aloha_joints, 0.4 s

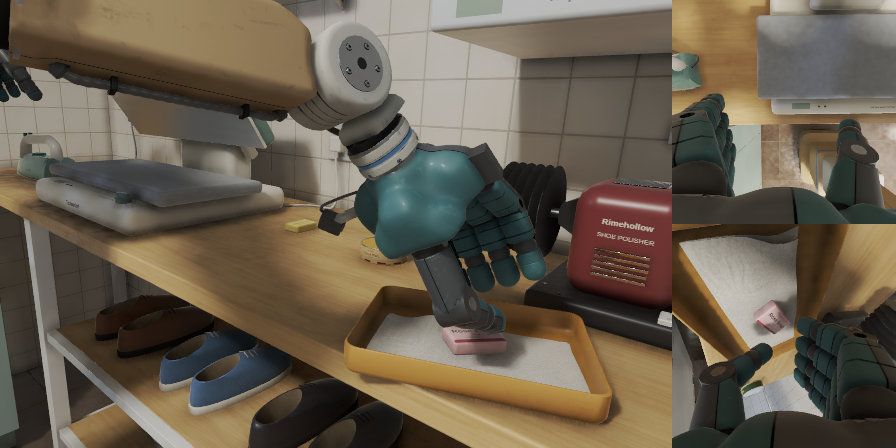R joints 2 55 71 -142 43 161, 516 -733 938, 55 -36 -76, 83 31 46, 33, tips 0 -31 180, 43 28 183, 14 28 183, -14 28 183, -43 28 183. L joints 2 77 129 65 -81 129, 441 406 1135, 41 0 -91, 0 -100 0, 156, tips 0 97 180, 43 -93 183, 14 -93 183, -14 -93 183, -43 -93 183. Torso joints 667. Camera 68 -901 1115, 74 63 -24, 65 -76 3
[0.032, 1.336, 2.251, 1.142, -1.409, 2.248, 1.00, 0.000, 0.097, 0.180, 0.043, -0.093, 0.183, 0.014, -0.093, 0.183, -0.014, -0.093, 0.183, -0.043, -0.093, 0.183, 0.042, 0.958, 1.241, -2.471, 0.753, 2.810, 0.21, 0.000, -0.031, 0.180, 0.043, 0.028, 0.183, 0.014, 0.028, 0.183, -0.014, 0.028, 0.183, -0.043, 0.028, 0.183, 0.667]

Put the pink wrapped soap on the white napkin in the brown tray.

[0.032, 1.336, 2.252, 1.142, -1.409, 2.248, 1.00, 0.000, 0.097, 0.180, 0.043, -0.093, 0.183, 0.014, -0.093, 0.183, -0.014, -0.093, 0.183, -0.043, -0.093, 0.183, 0.057, 0.943, 1.212, -2.473, 0.741, 2.789, 0.21, 0.000, -0.031, 0.180, 0.043, 0.028, 0.184, 0.014, 0.028, 0.184, -0.014, 0.028, 0.184, -0.043, 0.028, 0.184, 0.667]
